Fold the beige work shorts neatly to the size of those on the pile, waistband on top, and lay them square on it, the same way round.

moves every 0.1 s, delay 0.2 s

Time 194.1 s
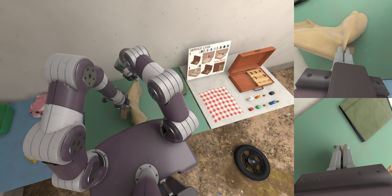C563 R481682380534592520593469482008e491579330 L467674324516598515483517403006e455554292

R501514499e501518499 L500515499e499516500
R501508499e501512499 L500508499e499510499
R500502499 L500502498e500505499
R500499499 Le500502501
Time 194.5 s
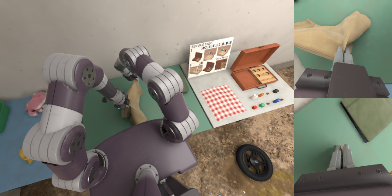C563 R481681380534592520593469482008e491578329 L467674324516598515483517403006e454552291

hold
hold
hold
hold
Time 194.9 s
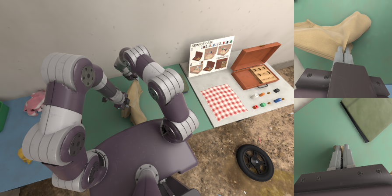C563 R481680380534592520593469482008e491577330 L467673324516598515483517403006e454552291

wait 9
R494502498 L494502497
R487505497500499501500 L488506496
R483507497 L484508495500499500500
R481507497501499502500 L482509495
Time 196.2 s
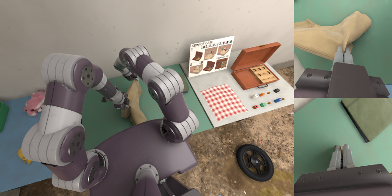C563 R478682380534592520594470482008e489579329 L465675324517598515483517403006e452553291

R480509496 L481510494500499500500
R479511496500499502500 L481512494500498500500
R478512496500499502500 L480514494
R477513496500499503500 L479515493
